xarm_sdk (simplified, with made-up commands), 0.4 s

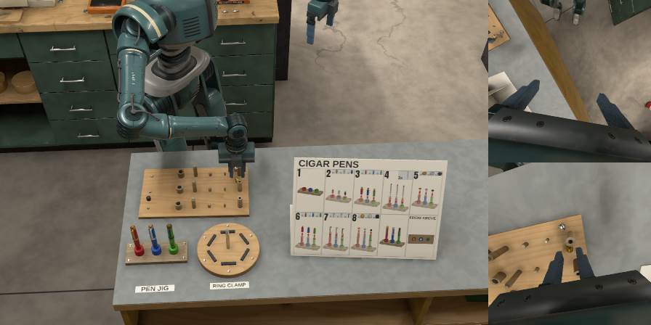R 443 -259 51, 0 -1 -100, 80 60 0, 25. L 479 149 375, 0 0 -100, 0 100 0, 110. Base. Camera 1190 -1234 1441, -40 54 -74, 81 58 -1
right.set_servo_cartesian([442.6, -258.6, 51.2, -179.8, 0.2, 127.0])
right.set_gripper_position(194)
left.set_servo_cartesian([479.2, 149.1, 375.0, -179.9, 0.0, -179.9])
left.set_gripper_position(850)
base.move(0.0, 0.0, 0.0)

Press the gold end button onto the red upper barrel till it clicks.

right.set_servo_cartesian([442.7, -258.7, 46.0, -179.8, 0.2, 127.0])
